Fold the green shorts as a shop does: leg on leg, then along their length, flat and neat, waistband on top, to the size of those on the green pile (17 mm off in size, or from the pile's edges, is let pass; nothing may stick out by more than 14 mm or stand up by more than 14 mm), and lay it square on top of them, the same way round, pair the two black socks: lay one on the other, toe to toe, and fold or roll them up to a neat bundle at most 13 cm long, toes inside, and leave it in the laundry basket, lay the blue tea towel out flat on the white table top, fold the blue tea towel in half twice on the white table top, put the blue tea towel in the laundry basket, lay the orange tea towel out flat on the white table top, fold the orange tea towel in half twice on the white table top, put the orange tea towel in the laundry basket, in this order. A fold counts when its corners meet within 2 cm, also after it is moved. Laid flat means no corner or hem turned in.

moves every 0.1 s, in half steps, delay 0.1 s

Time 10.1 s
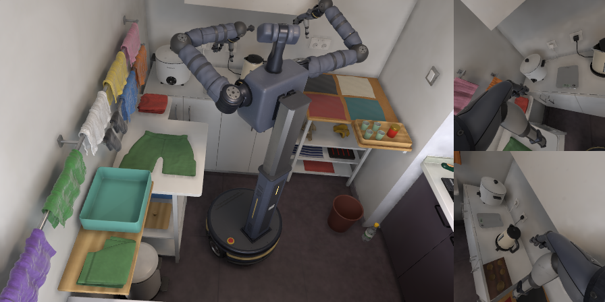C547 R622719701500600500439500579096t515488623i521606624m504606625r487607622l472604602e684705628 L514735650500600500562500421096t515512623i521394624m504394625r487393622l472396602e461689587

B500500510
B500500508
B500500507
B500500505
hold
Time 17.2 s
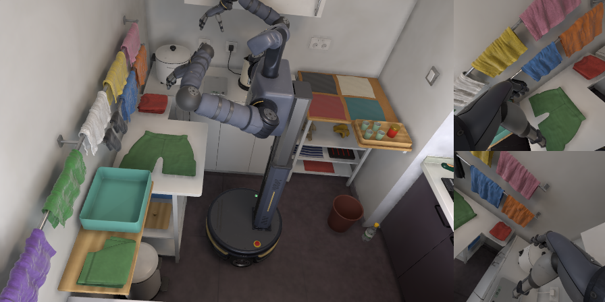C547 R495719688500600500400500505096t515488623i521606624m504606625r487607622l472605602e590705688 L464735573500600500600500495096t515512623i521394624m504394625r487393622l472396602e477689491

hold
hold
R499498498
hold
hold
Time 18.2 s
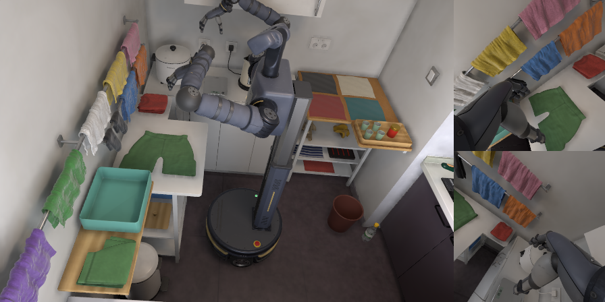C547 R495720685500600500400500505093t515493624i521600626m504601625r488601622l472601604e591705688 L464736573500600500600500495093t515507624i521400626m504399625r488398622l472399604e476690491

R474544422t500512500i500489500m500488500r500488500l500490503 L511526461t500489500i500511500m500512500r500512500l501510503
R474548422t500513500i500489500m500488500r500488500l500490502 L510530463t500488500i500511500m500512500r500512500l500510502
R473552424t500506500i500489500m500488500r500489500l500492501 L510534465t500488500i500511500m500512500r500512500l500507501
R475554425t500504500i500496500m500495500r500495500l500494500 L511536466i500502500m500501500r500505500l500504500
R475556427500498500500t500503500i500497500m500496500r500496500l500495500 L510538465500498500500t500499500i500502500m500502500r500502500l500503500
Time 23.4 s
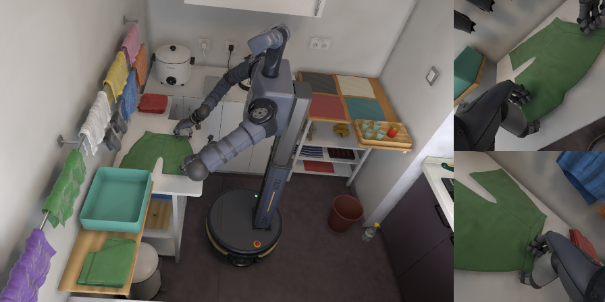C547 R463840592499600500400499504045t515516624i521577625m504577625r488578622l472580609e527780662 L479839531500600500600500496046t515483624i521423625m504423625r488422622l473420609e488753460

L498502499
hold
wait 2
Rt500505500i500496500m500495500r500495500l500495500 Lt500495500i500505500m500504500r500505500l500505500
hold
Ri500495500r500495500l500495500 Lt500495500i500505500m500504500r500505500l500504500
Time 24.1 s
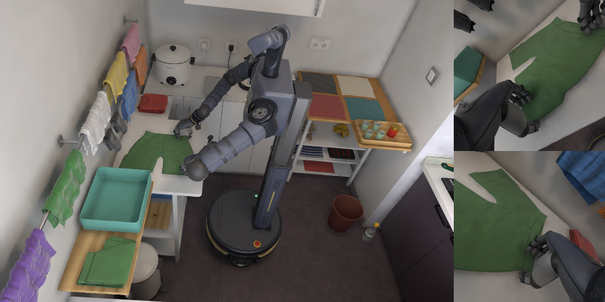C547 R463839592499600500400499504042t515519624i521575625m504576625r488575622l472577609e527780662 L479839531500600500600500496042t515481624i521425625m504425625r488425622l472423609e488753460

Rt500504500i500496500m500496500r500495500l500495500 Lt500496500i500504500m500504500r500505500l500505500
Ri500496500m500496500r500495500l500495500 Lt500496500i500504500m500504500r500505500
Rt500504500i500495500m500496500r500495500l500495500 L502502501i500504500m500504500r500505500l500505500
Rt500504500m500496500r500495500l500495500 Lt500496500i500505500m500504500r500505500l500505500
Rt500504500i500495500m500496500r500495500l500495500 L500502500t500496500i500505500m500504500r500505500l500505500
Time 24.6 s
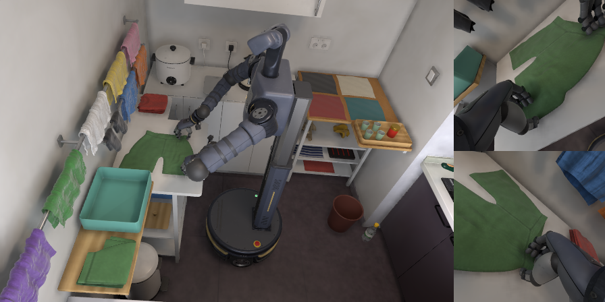C547 R463839592499600500400499504032t515524624i521570625m504570625r488567622l472570609e527780662 L479839531500600500600500496030t515476624i521432625m504431625r488433622l472430609e488753460

Rt500504500i500495500m500496500r500495500l500495500 Lt500496500i500505500m500504500r500505500l500505500
Rt500504500i500495500m500496500r500495500l500495500 L500504500t499496500i500505500m500504500r500505500l500505500
Rt500505500i500495500m500496501r500495500l500495500 Lt499496500i500505500m500504500r500505500l500505500
Rt499505500i500494500m500496501r500494500l500495500 Lt500496500i500506500m500504500r500505500l500505500
Rt499505500i500494500m500495500r500494500l500495500 Lt500495500i500506500m500504500r500505500l500506500
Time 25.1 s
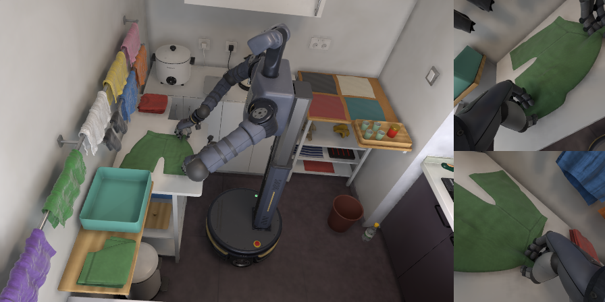C547 R463839592499600499400499504021t516529625i521565626m504565625r488559622l472562609e527780662 L479839531500600500600500496018t515470624i521438626m504437625r488440622l472438609e488753460

Rt499505500i500494500m500495500r500494500l500495500 Lt500495500i500507499m500504500r500505500l500506500
Rt500506500i500493500m500495500r500494500l500495500 Lt500495500i500507499m500504500r500506500l500506500
R502506501t500506499i500493499m500495500r500494500l500495500 Lt500495500i500507500m500504501r500506500l501506500
Rt500506499i500493499m500495500r500494500l500495500 L500504500t500495500m500504500r500506500l501506500
Rt500506499i500493499m500495500l500495500 Lt500494500i500507499m500505500r500505500l500505500
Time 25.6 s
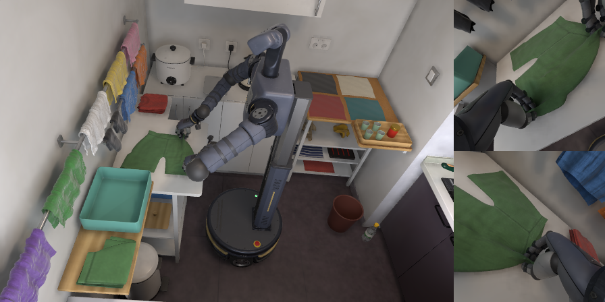C547 R463839592499600499400499504007t515535625i521557626m504558625r487550622l472554609e527780662 L479839531500600501600501496004t515463625i521446626m504443626r487449622l472447610e488753460

Rt500506500i500498500m500495500l500496500 Lt500493500i500507498m500506500
Rt500501499i500499499m500494499 Lm500505500
Rt500505499i500496499m500498499 Lt500496499i499503499m500506500
Rt501518494i499489497m500495498 L501504498t500493498i499504499m500503499
Rt503530488i499483494m500493496 Lt501480493i498511496m500505497
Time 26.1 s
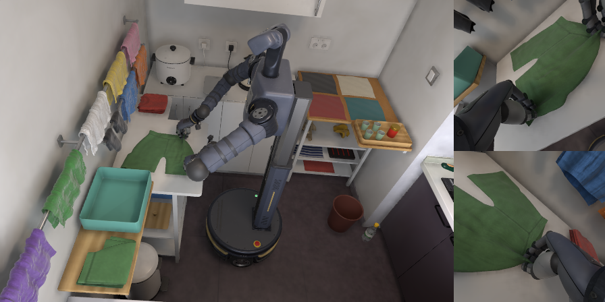C547 R463839592499600500400499504004t515535625i521555626m504554625r488547622l472549609e527780662 L479839531500600500600500496001t515464626i521448626m504448627r487453622l472451610e488753460

Rt504537481i498479490m501490495 Lt503468486i498517493m501508495
Rt504536482i498479490 Lt505460480i498522490m501511494
R502506501t504536482
L500504500
hold
hold
L501506498
hold
R502508501 L501504498
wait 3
R501506502
L500506500
hold
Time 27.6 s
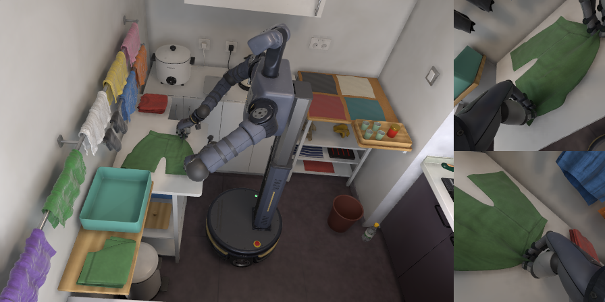C547 R463839592499600499400499504002t516538625i522554626m505555626r488547622l472549609e527780662 L479839531500600501600500496000t515462626i521448626m504448626r487453622l472451610e488753460

L501504498
R502508501
hold
hold
hold
R502506501
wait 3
R499502502 L498500499
R498496501 L496494499
R496488501 L494484498
R493480502 L494476500
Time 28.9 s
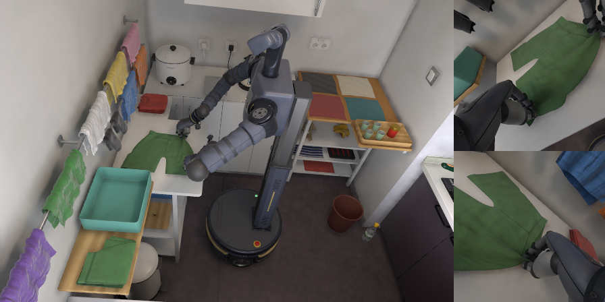C547 R463839592500600500400500504002t516538625i522554626m505555626r488547622l472549609e527780662 L478838531500600500600500496000t515462626i521448626m504448626r487453622l472451610e488753460

R493476502 L492470500
R491474502 L490470499
R491474502 L492470500
R491474502 L492470500e492478498
R492476500 L492470500
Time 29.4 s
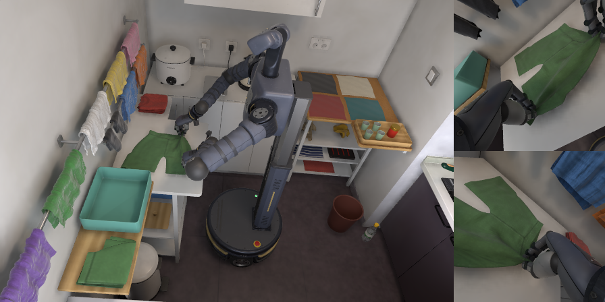C547 R461832592500600500400500504002t516538625i522554626m505555626r488547622l472549609e525778663 L476831531500600500600500496000t515462626i521448626m504448626r487453622l472451610e488749458

R494478500 L492474500
R494482500 L494478500
R496488501 L496484501
R498494501
L500498500
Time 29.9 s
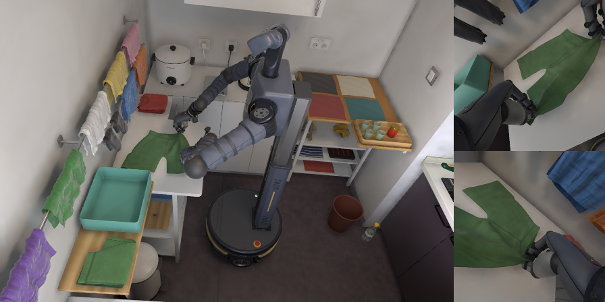C547 R459827592500600500400500504002t516538625i522554626m505555626r488547622l472549609e523777663 L474825531500600500600500496000t515462626i521448626m504448626r488453622l472451610e487744457

hold
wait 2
R498496499 L494492500
R496492499 L487482501
R494488500 L481470501
R492486500 L475464501e494470500
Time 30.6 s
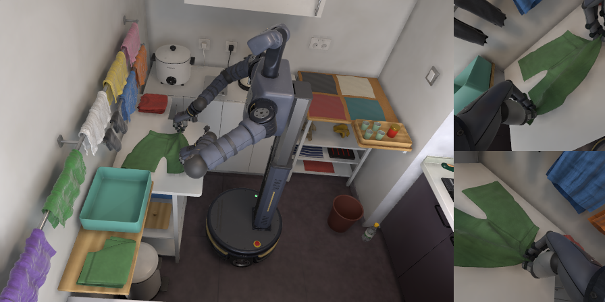C547 R459827592500600500400500504002t516538625i522554626m505555626r488547622l472549609e522777663 L473823531500600500600500496000t515462626i521448626m504448626r488453622l472451610e486743456

R489484501 L470460502
R487484501 L466462501
R485484500 L465464501
R484486500 L462466502
R481486501 L462470502
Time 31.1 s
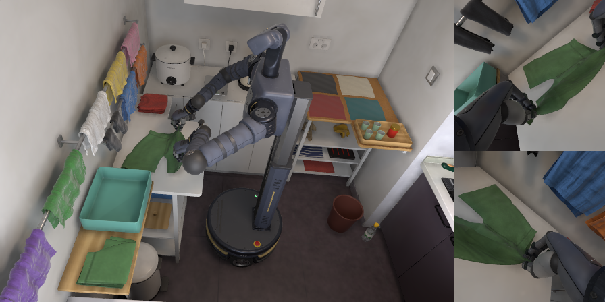C547 R456823592500600500400500504002t516538625i522554626m505555626r488547622l472549609e520776663 L465813531500600500600500496000t515462626i521448626m504448626r488453622l472451610e485735455

R481486503 L460474501e495476503
R479488500e484490500 L458478501499500502500e493476504
R479488500501498502500 L458478503499500504500
R475488501501498504500 L456480502499500504500
R472488503501500504500 L454482502501498504500
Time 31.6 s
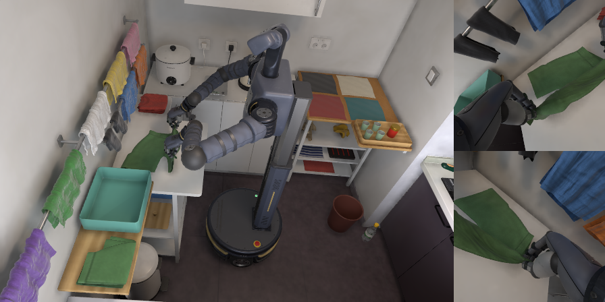C547 R450819592499600500400499503002t516538625i522554626m505555626r488547622l472549609e516774662 L454806532499600500600501496000t515462626i521448626m504448626r488453622l472451610e484729455

R470488502501500504500 L452484501501500504500
R471492500501500504500 L451486503499500504500
R471496500499500504500 L449490503499500504500e490486514
R471496500499500504500 L451496503501500504500
R470500502501500504500e489494493 L452500501500500506500
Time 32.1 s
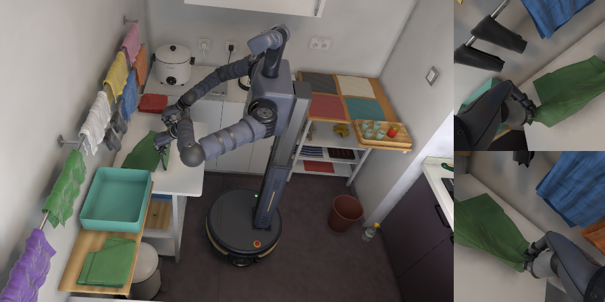C547 R442817593495600500400495503002t516538625i522554626m505555626r488547622l472549609e513773660 L441802532496600500600504497000t515462626i521448626m504448626r488453622l472451610e482726457

R470502502500500506500 L452504501500500506500
R473506501500500506500 L452508501500500506500
R473508501500500506500 L452512501500498506500
R471508500500500506500 L451512503500500506500
R472510503500500506500 L451514503500500506500
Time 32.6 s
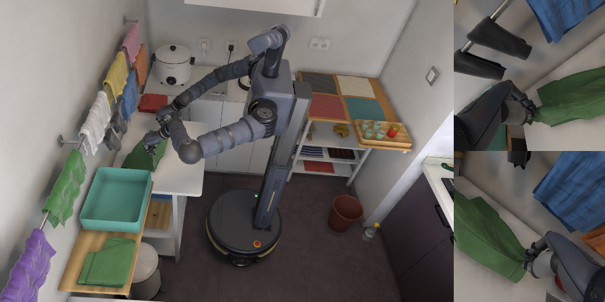C547 R434818593491600501400491503002t516538625i522554626m505555626r488547622l472549609e511773658 L428804533491600500600509497000t515462626i521448626m504448626r488453622l472451610e481727461

R474510503500500506500 L454516502500500506500
R475510501500500506500 L456518500500500506500e490508520
R477510500 L458520501
R477512502 L458520501501500504500
R477514502499500502500 L462526502
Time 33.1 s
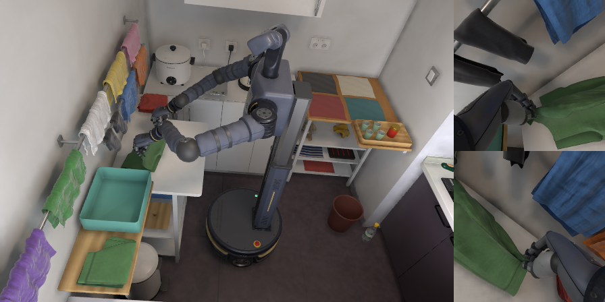C547 R427821593486599501401486503002t516538625i522554626m505555626r488547622l472549609e510774655 L415809533486599500599514497000t515462626i521448626m504447626r488453622l472451610e478730466

R479516500499500504500 L462530502
R481516501 L464536503499500502500
R481518501501500502500 L465538501501500504500
R481518501501500502500e493498488 L466538501501500504500
R484518500e494498490 L468538502
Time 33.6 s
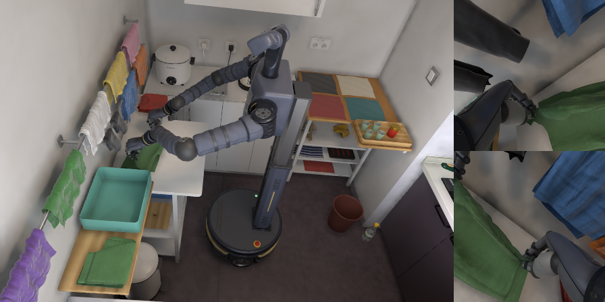C547 R421825594484599501401484503002t516538625i522554626m505555626r488547622l472549609e508775652 L405817534484599500599516497000t515462626i521448626m504447626r488453622l472451610e476737472

R483518502499500502500e494500490 L470538502
R483520502499500502500 L473540501499500502500
R485520502 L473538501
R487518501 L475538499
R489516501 L481530501
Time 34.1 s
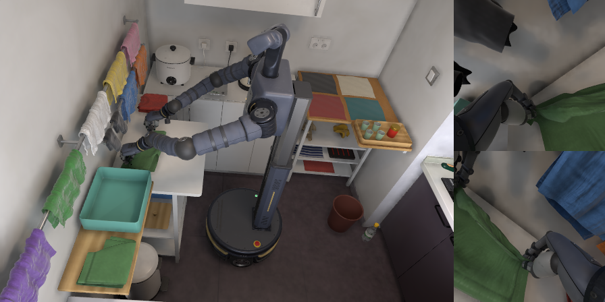C547 R416830594483599501402483503001t516538625i522554626m505555626r488547622l472549609e506775649 L397828534483599500598517497000t515462626i521448626m504447626r488453622l472451610e476744480

R493510502 L487522501e497510524
R498504501 L494510498e496502513
hold
R500500500
hold
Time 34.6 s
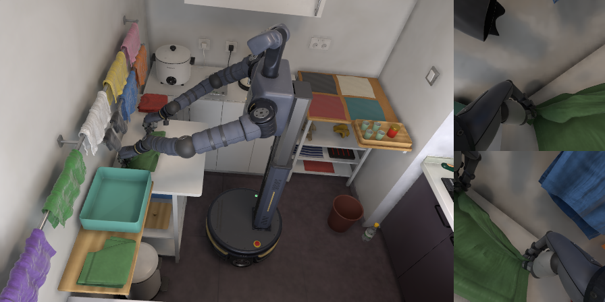C547 R415833594483599501402483503001t516538625i522554626m505555626r488547622l472549609e506776647 L394833534483598500598517497000t515462626i521448626m504447626r488453622l472451610e475747485

hold
R502496501 L502494499
R504492501 L504488499
R506488502501500498500 L509478498501500498500
R510484501 L513474499499500496500
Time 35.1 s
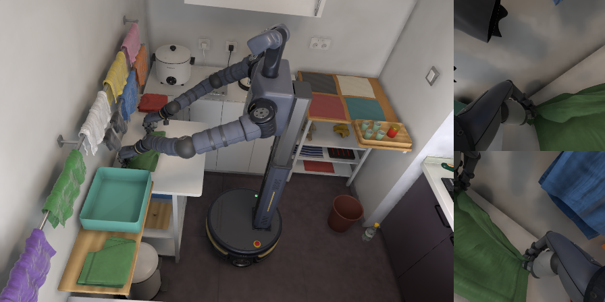C547 R415832594483599501402483503001t516538625i522554626m505555626r488547622l472549609e506776648 L394832534482598500598518497000t515462626i521448626m504447626r488453622l472451610e475746484

R513484499499500496500 L515472498
R513486499 L517474498499500498500
R512486501501500496500 L519474499501500496500
R515486500 L521478498501500496500
R516488500499500498500 L521480498
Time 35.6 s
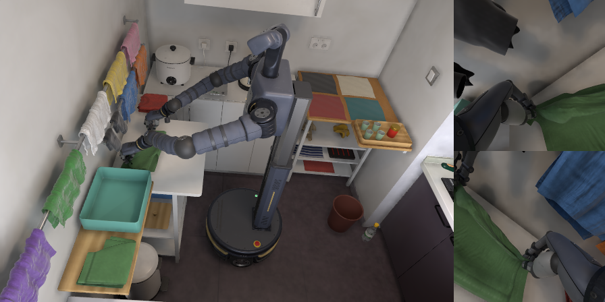C547 R418828594486599501401486503001t516538625i522554626m505555626r488547622l472549609e506774650 L398825534486599500599514497000t515462626i521448626m504447626r488453622l472451610e475741479

R519492499499500496500 L523482498499500496500
R521494500 L528486497500500494500
R523494498499500496500 L530488496e500482485
R521496500500500494500 L526492497499500496500e501484488
R515498500 L519494499499500496500
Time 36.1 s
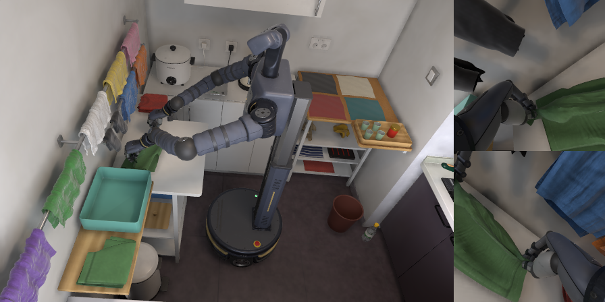C547 R423826593489599500401489503001t516538625i522554626m505555626r488547622l472549609e508774652 L405820533489599500599511497000t515462626i521448626m504448626r488453622l472451610e476737473

R506502500501500496500 L509502498499500496500
R502506501 L501508498501500496500
R498508499499500498500 L496516499
R496512499499500498500 L494520500501500498500
R496514501 L492526500499500498500
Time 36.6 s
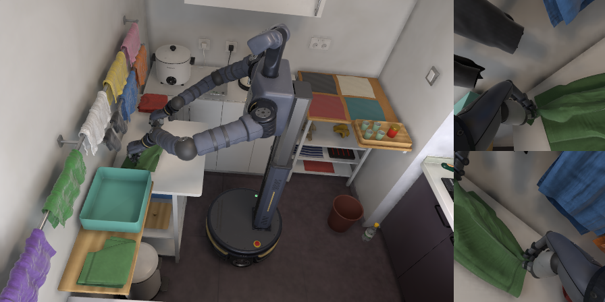C547 R425827593492600500400492503002t516538625i522554626m505555626r488547622l472549609e508774652 L407821533492600500600508497000t515462626i521448626m504448626r488453622l472451610e476737473

R494516500501500498500 L485530500
R489520501 L481536501
R487520503501500498500 L477538500501500498500
R489518501 L479532500
R492512500 L484524500
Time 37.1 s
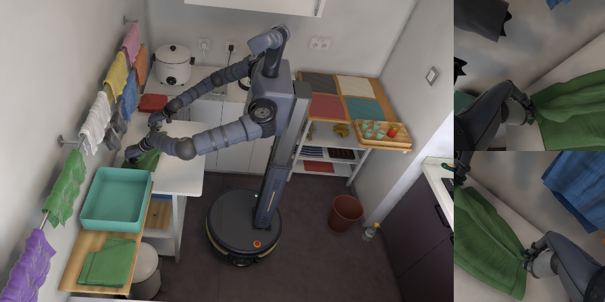C547 R423832594494600500400494504002t516538625i522554626m505555626r488547622l472549609e507775650 L403830533494600500600506497000t515462626i521448626m504448626r488453622l472451610e476743478

R496508501 L492512500
hold
hold
hold
R504496501501500498500 L502492499e496488499
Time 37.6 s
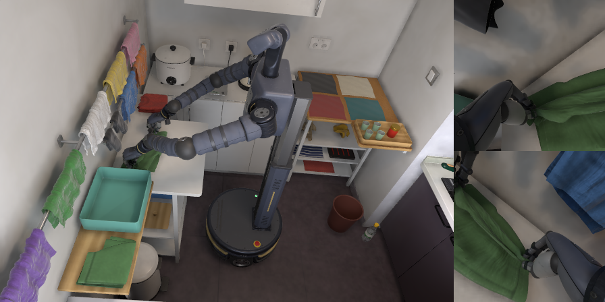C547 R421833593494600500400494504002t516538625i522554626m505555626r488547622l472549609e507775648 L401833533494600500600506497000t515462626i521448626m504448626r488453622l472451610e476745481

R506492502 L507484498499500498500
R510486501499500498500 L513474497
R512484501499500496500e498490514 L517466498499500496500
R515482500 L521462500
R515482500501500496500 L523460498501500496500
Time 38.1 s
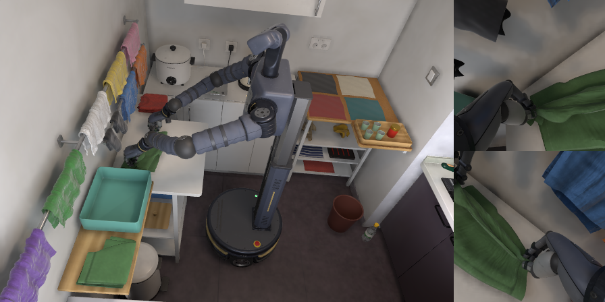C547 R423831594496600500400496504002t516538625i522554626m505555626r488547622l472549609e506774650 L404829533496600500600504497000t515462626i521448626m504448626r488453622l472451610e475740478

R516484500499500496500 L525462499501500496500
R515482500499498496500 L525464499499500496500
R515484500 L527466499
R515484500499500496500 L527466499499500498500e503470480
R516484500 L529468500
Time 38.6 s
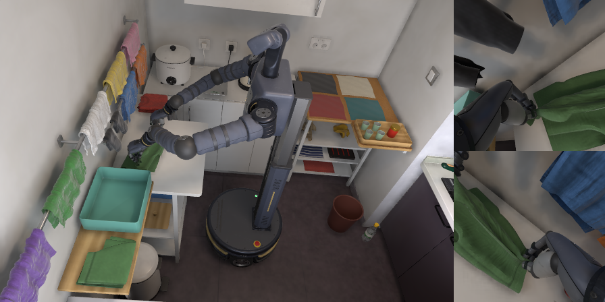C547 R427827593499600500400499503002t516538625i522554626m505555626r488547622l472549609e507773653 L410819533499600500600501497000t515462626i521448626m504448626r488453622l472451610e476734472

R516484500 L530468498501500498500
R519486499 L534468497
R517486498 L536468497
R517486498 L536472497
R519488499 L535474499
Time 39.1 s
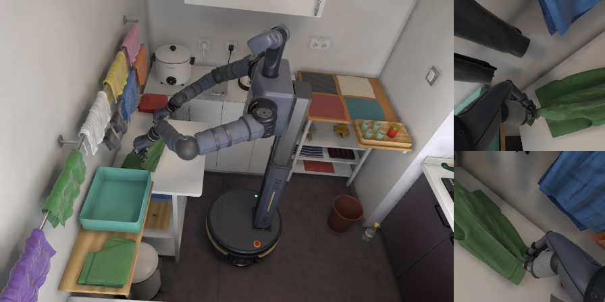C547 R432823593501600500400501503002t516538625i522554626m505555626r488547622l472549609e508772655 L419810532500600500600500497000t515462626i521448626m504448626r488453622l472451610e478728466

R519490499 L537476500e506480485
R519490499 L538478498
R521492500 L540480499
R523492500 L542484499
R523494500 L540488497
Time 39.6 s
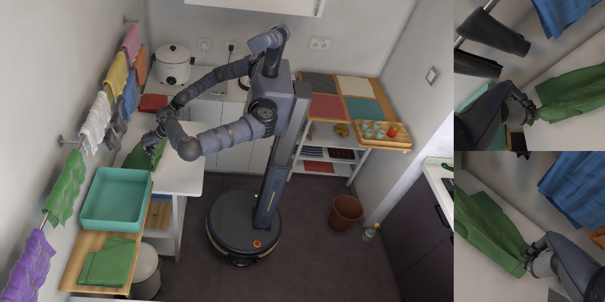C547 R437820593501600500400501503002t516538625i522554626m505555626r488547622l472549609e510772658 L429804532500600500600500497000t515462626i521448626m504448626r488453622l472451610e480724461

R521494500 L538490498
R517496498 L530492498
R513498499 L521494500
R508500500 L512496501
hold
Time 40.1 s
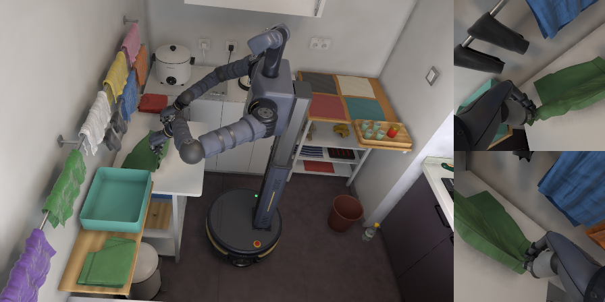C547 R442819593501600500400501503002t516538625i522554626m505555626r488547622l472549609e512772659 L438801532500600500600500497000t515462626i521448626m504448626r488453622l472451610e482724457

hold
hold
hold
hold
R500500500
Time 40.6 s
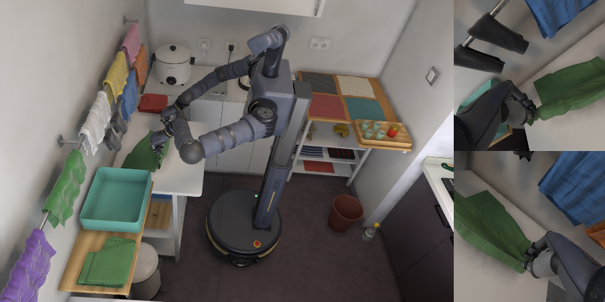C547 R442819593501600500400501503002t516538625i522554626m505555626r488547622l472549609e513772660 L438801532500600500600500497000t515462626i521448626m504448626r488453622l472451610e482724457

hold
hold
L501500498
hold
hold
hold
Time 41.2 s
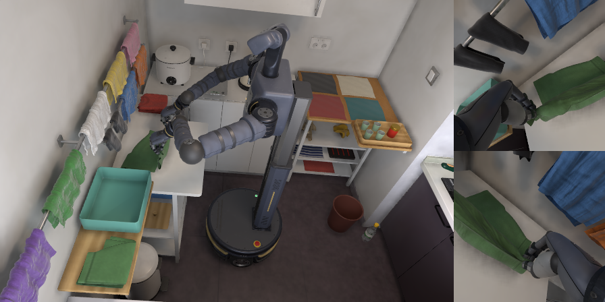C547 R442819593501600500400501503002t516538625i522554626m505555626r488547622l472549609e513772659 L438801532500600500600500497000t515462626i521448626m504448626r488453622l472451610e482724457

hold
hold
hold
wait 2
R498502501 L496502501
R494504500 L489506501
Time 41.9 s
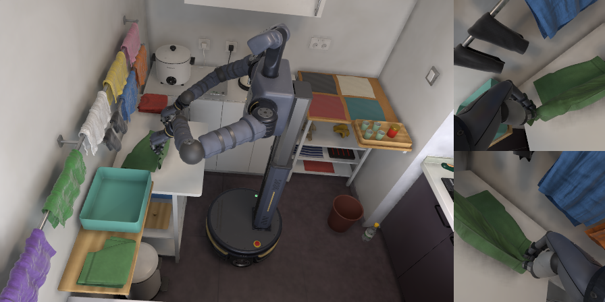C547 R442819593501600500400501503002t516538625i522554626m505555626r488547622l472549609e513772659 L438801532500600500600500497000t515462626i521448626m504448626r488453622l472451610e482724457

R490506499 L483510502e493496511
R487510501e492496498 L479514502e493500511
R487510501 L475514501
R487508501 L473516501
R490512499 L475520499
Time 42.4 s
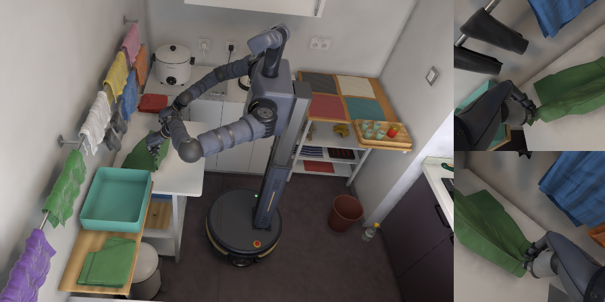C547 R439821593501600500400501503002t516538625i522554626m505555626r488547622l472549609e511772659 L433805532500600500600500497000t515462626i521448626m504448626r488453622l472451610e481724460

R490510499 L477518500
R489508501 L477518502
R489508501 L475520501
R489508501 L475520501
R489508501 L477520502
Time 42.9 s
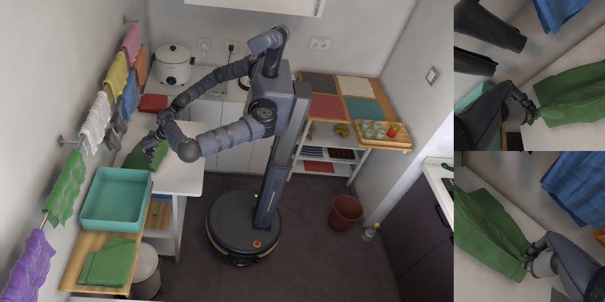C547 R436824593501600500400501503002t516538625i522554626m505555626r488547622l472549609e510773657 L426810532500600500600500497000t515462626i521448626m504448626r488453622l472451610e479728463

R492508500 L477520500
R492510500 L477520500
R492510500 L477520500e494506515
R489510501 L477520502
R489508501 L477520502
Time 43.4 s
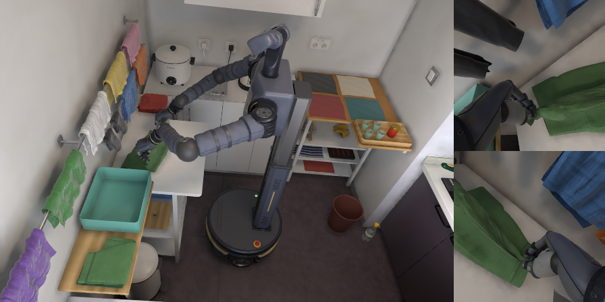C547 R434826593501600500400501503002t516538625i522554626m505555626r488547622l472549609e510773655 L420816532500600500600500497000t515462626i521448626m504448626r488453622l472451610e478731466

R491508502 L479522502
R492508500 L479522500
R492508500 L479522500
R490510499 L479522502
R489510501 L479522502
